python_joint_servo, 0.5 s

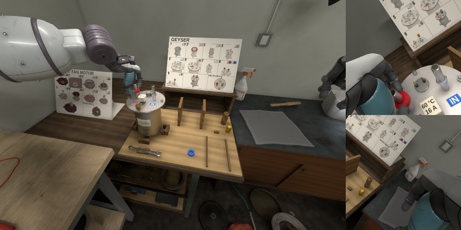R joints 131 80 -79 119 85 -76 29, 634 -385 372, 0 0 -100, 98 20 0, 20, tips 21 30 153, 23 86 155, 9 54 93. L joints 140 64 -107 115 69 -65 56, 734 294 264, 1 0 -100, -100 1 -1, 16, tips 25 -33 133, 26 -83 135, 9 -56 79. Torso joints 413. Base. Head 11 40. Camera 227 16 575, 76 14 -64, 19 -98 0
right.servo_j([2.283, 1.400, -1.376, 2.077, 1.488, -1.326, 0.507])
right.gripper.move(0.020)
right.move_thumb(0.021, 0.030, 0.153)
right.move_index(0.023, 0.086, 0.155)
right.move_middle(0.009, 0.054, 0.093)
left.servo_j([2.450, 1.123, -1.864, 2.011, 1.201, -1.135, 0.976])
left.gripper.move(0.016)
left.move_thumb(0.025, -0.033, 0.133)
left.move_index(0.026, -0.083, 0.135)
left.move_middle(0.009, -0.056, 0.079)
torso.move(0.413)
base.move(0.000, 0.000, 0.000)
head.move(0.189, 0.694)

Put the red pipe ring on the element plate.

right.move_index(0.022, 0.086, 0.155)
right.move_middle(0.009, 0.055, 0.093)
left.servo_j([2.447, 1.122, -1.866, 2.013, 1.196, -1.133, 0.980])
left.gripper.move(0.026)
left.move_thumb(0.025, -0.025, 0.134)
left.move_index(0.025, -0.090, 0.135)
left.move_middle(0.009, -0.056, 0.082)
